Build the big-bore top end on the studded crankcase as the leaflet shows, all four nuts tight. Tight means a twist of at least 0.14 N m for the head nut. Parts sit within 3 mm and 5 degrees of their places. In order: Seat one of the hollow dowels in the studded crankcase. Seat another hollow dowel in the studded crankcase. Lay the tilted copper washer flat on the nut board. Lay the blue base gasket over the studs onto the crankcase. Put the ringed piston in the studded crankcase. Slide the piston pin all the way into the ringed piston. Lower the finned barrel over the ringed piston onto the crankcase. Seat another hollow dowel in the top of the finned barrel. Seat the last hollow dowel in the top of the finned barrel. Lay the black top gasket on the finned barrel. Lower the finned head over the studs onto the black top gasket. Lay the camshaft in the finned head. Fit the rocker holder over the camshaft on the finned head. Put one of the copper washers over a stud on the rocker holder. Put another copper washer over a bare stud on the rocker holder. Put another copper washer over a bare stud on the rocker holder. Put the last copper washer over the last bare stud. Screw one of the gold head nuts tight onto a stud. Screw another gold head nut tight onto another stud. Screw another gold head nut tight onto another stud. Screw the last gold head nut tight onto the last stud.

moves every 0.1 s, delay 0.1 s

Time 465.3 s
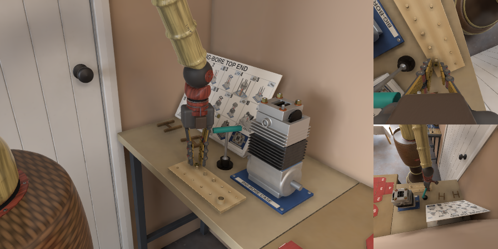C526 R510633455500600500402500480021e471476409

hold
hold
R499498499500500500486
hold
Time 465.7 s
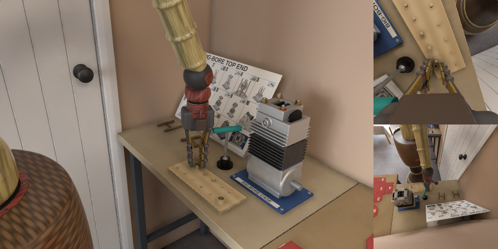C526 R510634455500600500402500480021e472477409

hold
R500499499
hold
hold
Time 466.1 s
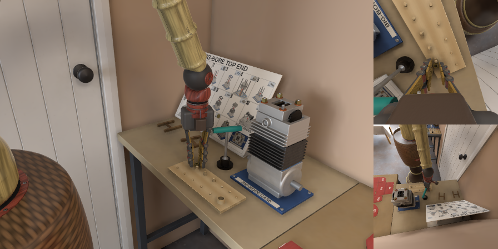C526 R510634455500600500402500480014e471478409

R500498499
hold
hold
hold
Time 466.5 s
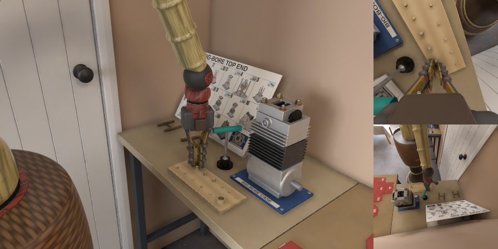C526 R510634455500600500402500480012e471478409

hold
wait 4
R500498498
hold
hold
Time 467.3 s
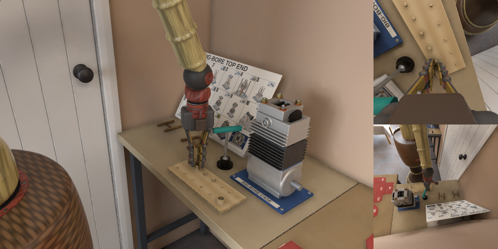C526 R510634455500600500402500480011e471478409

hold
R499486499500499500500
R499472499500495500500
R500462499500479500500
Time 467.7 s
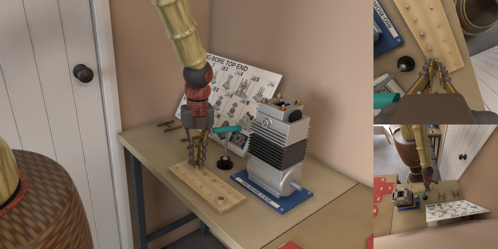C526 R510628455500600500403500476011e470473407

R500459499500461500500
R500456499500452500500
R501456500499450500500
R500456499499450500500
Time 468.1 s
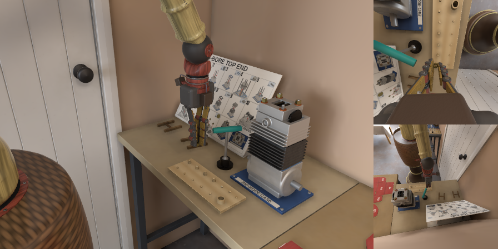C526 R510610455501600501438501422011e465462401

R500456499499450500500
R500456499499450500500
R500456498499449500500
R501456498500449500500
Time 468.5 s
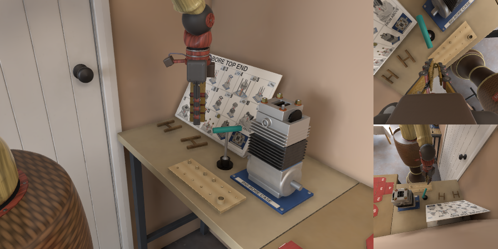C526 R510594455501600500500500400011e460454396

R502457498500450501500
R506458495499450500500
R512459492499449500500
R519464488499449500500
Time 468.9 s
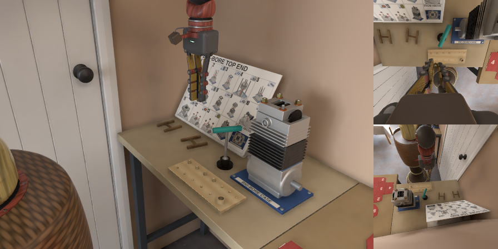C526 R513574453500600501576500435011e455444387

R526471484500450500500
R532479481500450500500
R535486479500450499500
R536493478500449499500
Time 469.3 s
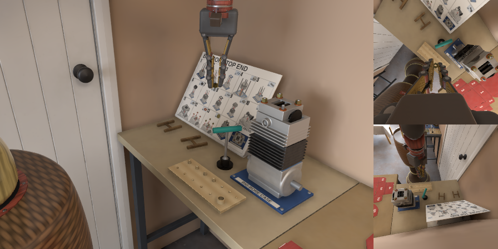C526 R524565447499600501600501495011e457442384

R536497477500449499500
R536499477500450499500
R536499478500450499500
R536499478500449499500
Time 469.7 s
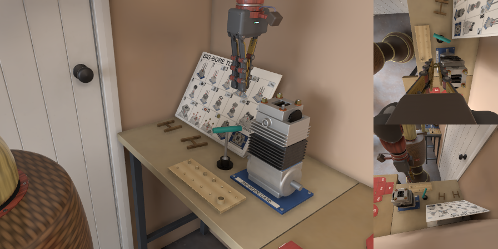C526 R540564437499600501576501565011e465445381

R535498478500449498500
R535498478500450498500
R533499479499453499500
R525503484499463499500
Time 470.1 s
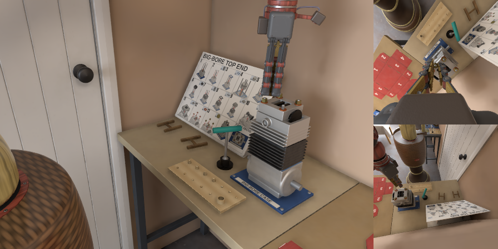C526 R556564428499600500510500599011e474449378

R516507490500474499500
R507505495500487499500
R500500499500496499500
hold
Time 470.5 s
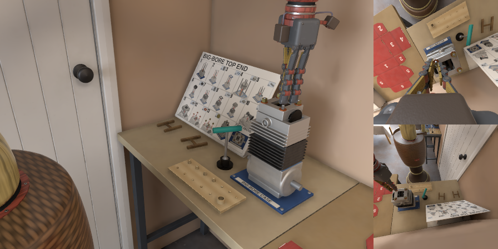C526 R563567424499600500478500598011e479452378

hold
hold
hold
R498498500
